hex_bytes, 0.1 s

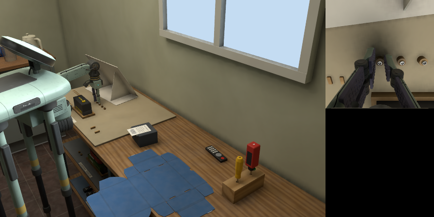R -480 940 2018, 0 100 0, 57 0 -82, 15. Base. Camera 980, -1 45 89, 100 3 0

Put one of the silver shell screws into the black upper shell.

800800800800800800F24800800800
